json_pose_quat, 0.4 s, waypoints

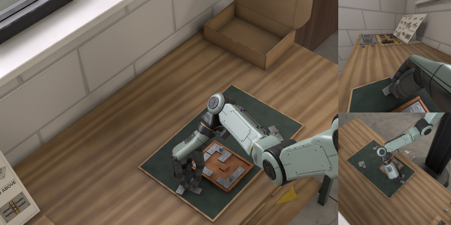R 561 -3 36, -41 32 -86, 62 79 0, 0, tips 19 42 149, 21 71 151, 8 53 89, -14 48 79. Base. Camera -140 700 1479, 49 -45 -74, -71 -70 -5
{"arm": {"position": [0.561, -0.003, 0.036], "rotation": [0.254, -0.314, -0.911, -0.089], "gripper": 0.000, "thumb": [0.019, 0.042, 0.149], "index": [0.021, 0.071, 0.151], "middle": [0.008, 0.053, 0.089], "ring": [-0.014, 0.048, 0.079]}, "base": [0.000, 0.000, 0.000]}

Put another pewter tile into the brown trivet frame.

{"arm": {"position": [0.561, -0.003, 0.043], "rotation": [0.254, -0.314, -0.910, -0.090], "gripper": 0.001, "thumb": [0.021, 0.060, 0.143], "index": [0.024, 0.055, 0.145], "middle": [0.008, 0.052, 0.082], "ring": [-0.014, 0.049, 0.074]}}
